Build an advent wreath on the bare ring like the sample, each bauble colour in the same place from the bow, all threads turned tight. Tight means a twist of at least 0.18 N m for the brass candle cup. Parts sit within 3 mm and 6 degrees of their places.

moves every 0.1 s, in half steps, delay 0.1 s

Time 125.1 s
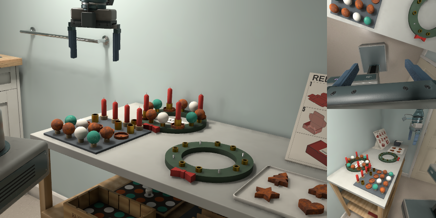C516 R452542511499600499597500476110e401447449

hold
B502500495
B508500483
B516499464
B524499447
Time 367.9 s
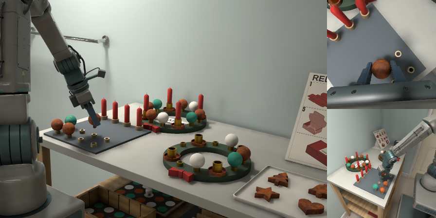C516 R446604569537592513531501405041e408494496

R604462483498514499500
R612470481498514499500
R615478483500514500500
R616482481500512500500
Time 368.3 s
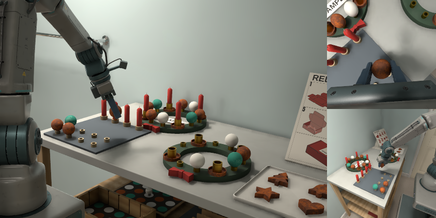C516 R468597566537592509522500402041e413494496

R616488481501512498500
R615492483499514497500
R616496481498514499500
R616498481500514500500
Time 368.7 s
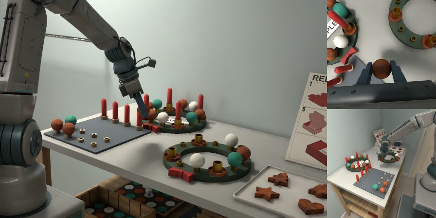C516 R491596563538592504513499401041e420496502

R616500481501512498500
R615504483501512498500
R614508482501512498500
R615512480500514500500
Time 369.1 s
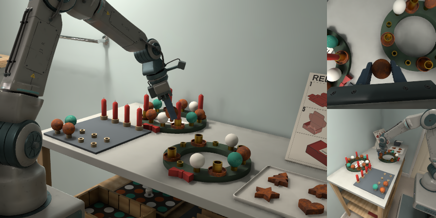C516 R515596559538592501504500400041e431501510

R614516482500514500500
R613522484500512500500
R603528485501512498500
R586534484501510498500
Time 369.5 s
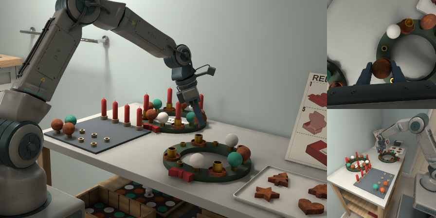C516 R538601555538592498494500400041e445511517

R557538490499506497500
R531536495
R510524499
hold
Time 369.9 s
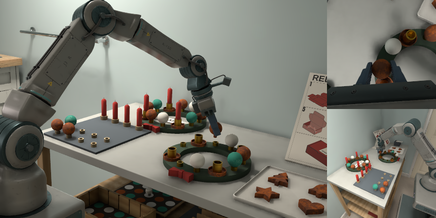C516 R546608554539592496492500400041e452516520

R500500500
R500498500
hold
R500504496
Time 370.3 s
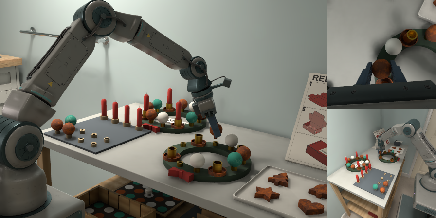C516 R546608554539592496492500400041e452516520

R501508494
R500510496
R499510497
R498510499
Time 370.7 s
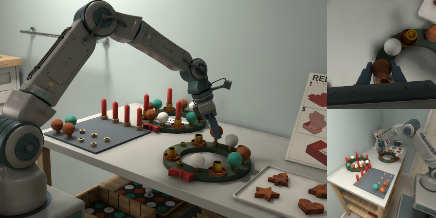C516 R546610553539592496492500400041e452517520

R500510500
R500510500
R500510500
R500510500
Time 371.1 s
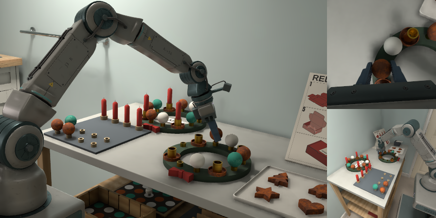C516 R546612553539592496492500400041e453517520

R500510500
hold
hold
hold
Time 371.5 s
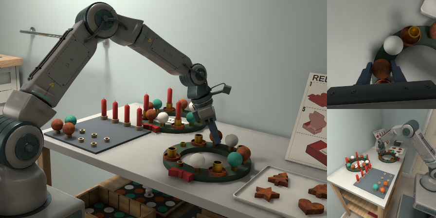C516 R546613553539592496492500400041e453518521

R500500500500500500510
hold
hold
hold
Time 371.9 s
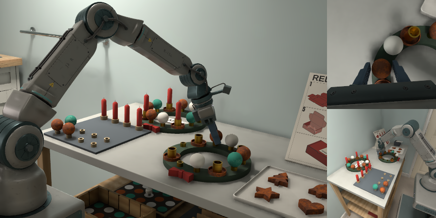C516 R546613553539592496492500400051e453518521

R500496500
R500482500
R492466502
R467448504
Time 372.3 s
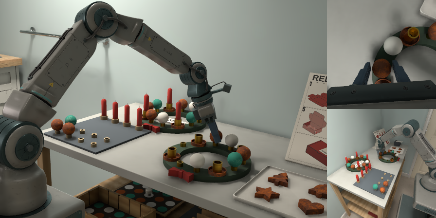C516 R546610553539592496492500400051e452516520

R438442507
R410450509
R397466513
R390478513
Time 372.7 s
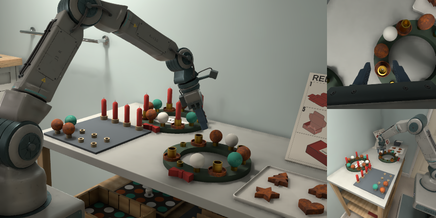C516 R530600555539592497492500400051e439507516

R387482514
R385486513501502503500
R387490514
R387494514
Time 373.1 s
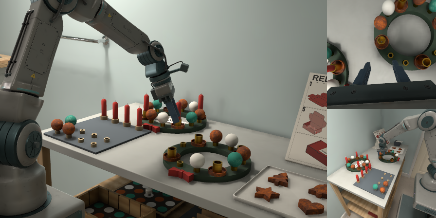C516 R506597558539592497491500400051e424500510

R384496514
R384496514
R385498513
R387500514
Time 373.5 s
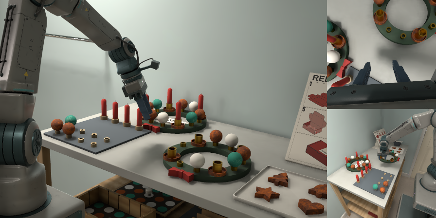C516 R483596560539592497491500400051e414496502

R385502513
R384504514
R384504514
R387506514
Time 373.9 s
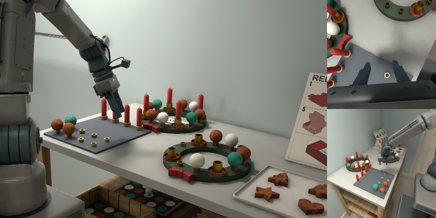C516 R459596563539592496491500400051e408494497

R387508514501502503500
R385510513
R387510514
R395510512
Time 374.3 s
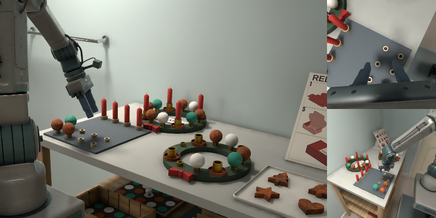C516 R436598565539592496490500400051e403494496

R411514512
R439522508
R465524504
R486516501
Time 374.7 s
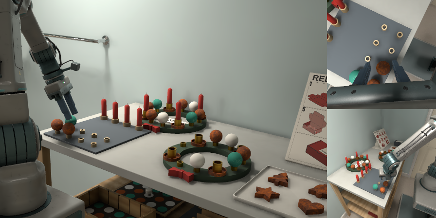C516 R422602567539592496490500401051e398495498

hold
hold
hold
R503510499
R504524498
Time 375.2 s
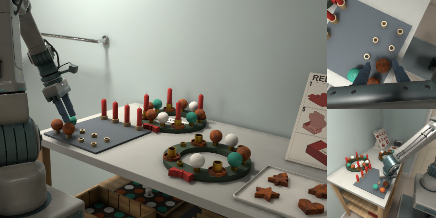C516 R422603567538592496490500400051e398495499

R502536497
R501538498
R500540500e479512523
R500540500
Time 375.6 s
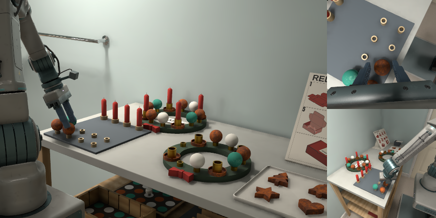C516 R422610567538592496490500401051e395498503

R500530500
R502516501
hold
hold
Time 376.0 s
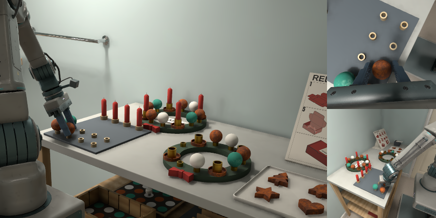C516 R422615567538592496490500400051e393499506

R500500500500500500496
hold
R500500500500500500496
hold
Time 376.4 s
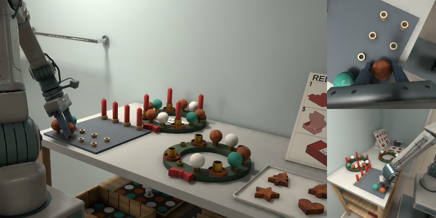C516 R422615567538592496490500400043e393499506

R500500500500500500496
hold
R500500500500500500496
hold
R500500500500500500496
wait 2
R501484498
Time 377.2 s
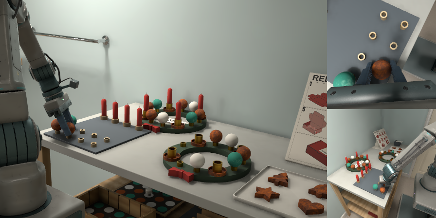C516 R422615567539592496490500401041e393499506

R501466498
R501450498
R505448496500502500500
R535452477500512500500
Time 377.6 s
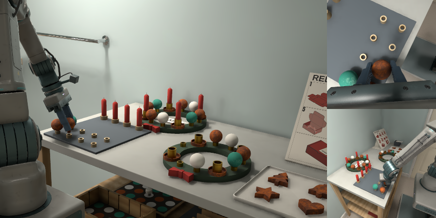C516 R422608567538592496490500401041e396496501

R572460454500524500500
R596472441500532500500
R601484437500534500500
R602490435498534499500
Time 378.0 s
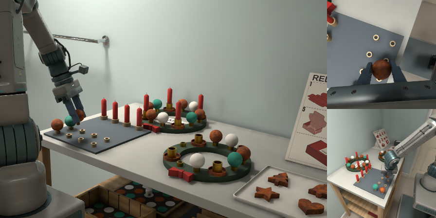C516 R437601558537592490473500404041e404493493

R602492435498534499500
R602494435500534500500
R601496437501534498500
R603498438501534498500
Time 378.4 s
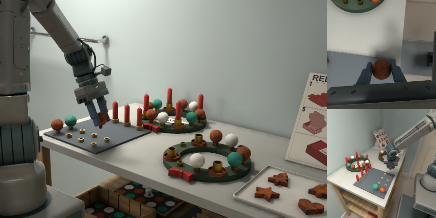C516 R457599544533592481451500413041e410492491

R601500437498534499500
R601500437498532499500
R601502437500532500500
R601506437501532498500
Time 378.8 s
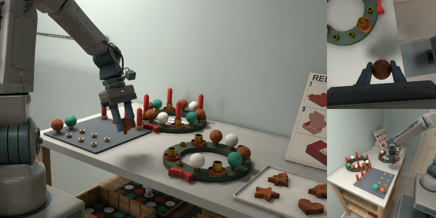C516 R478599532528592474432500427041e414493495

R600510439501534498500
R600512439498534499500
R600514439500532500500
R593518442500530500500
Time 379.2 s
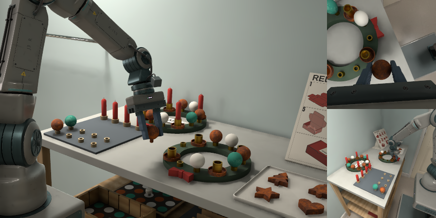C516 R499601519521592468416500446041e423498506

R582518449501528498500
R558524465498520499500
R534526478498510499500
R515518490
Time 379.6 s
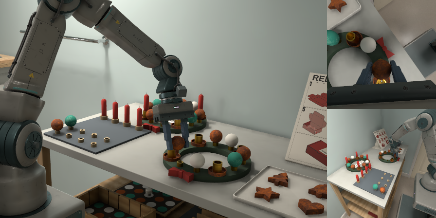C516 R513606510515592464408500461041e433504513

R505506496501502498500
hold
hold
hold
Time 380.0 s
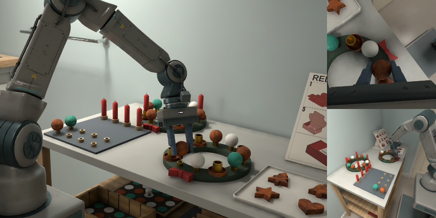C516 R515608509515592464408501462041e434504514

hold
R498502499
R497506498
R497510498
R498510499
R500510500
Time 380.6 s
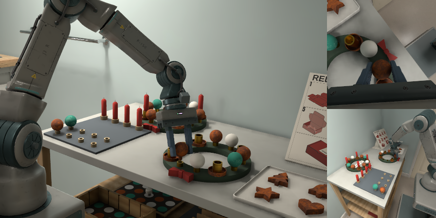C516 R514609509515592464408501462041e434505514

R500510500
R500510500
R500510500
R500510500
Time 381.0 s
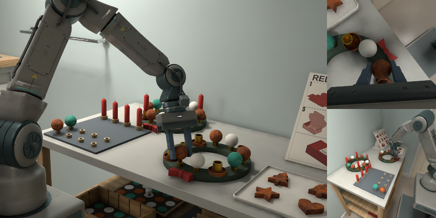C516 R514611509515592464408501462041e435506515

R500510500
R500510500
hold
R500500500
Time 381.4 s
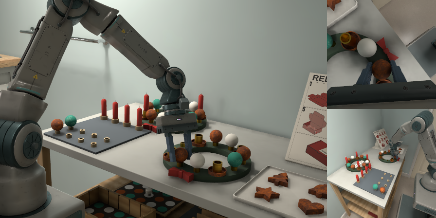C516 R514613509515592464408501462041e436506516

hold
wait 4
R500500500500500500510
hold
hold
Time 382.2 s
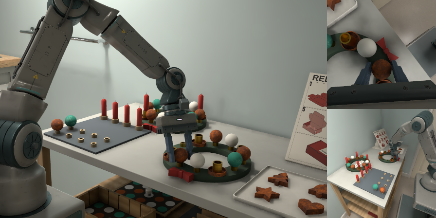C516 R514613509515592464408501462051e435506516

hold
hold
R500490500
R500476500
R492454505
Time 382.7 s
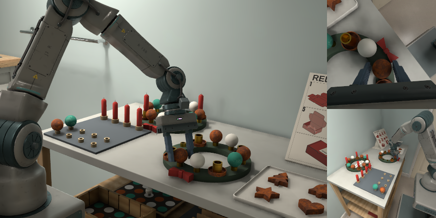C516 R514611509515592464408501462051e435505515

R481432512500498500500
R466430526500488500500
R450446540500474500500
R441470551499466502500
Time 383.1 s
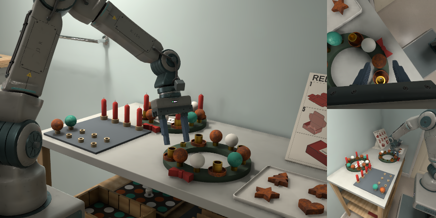C516 R508598514519592466411501454051e426499506

R437484555499462502500
R435494557500462500500
R433498558500462500500
R430500558500462500500
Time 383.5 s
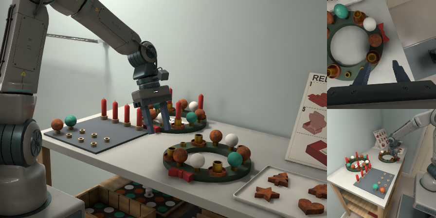C516 R494596525527592472427501432051e418495498

R433500558500462500500
R433500558500462500500
R433500558500462500500
R432500559500462500500
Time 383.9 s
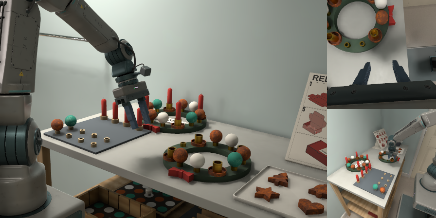C516 R481596537534592480448501414051e414493492

R433500558502462501500
R433500558501462503500
R432500559499462502500
R430500558500462500500
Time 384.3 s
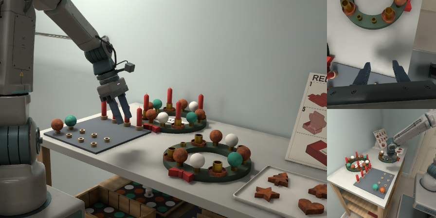C516 R467596549537592490473500404051e411492490

R430500558500460500500
R430500558500460500500
R432502559500462500500
R430504558500462500500
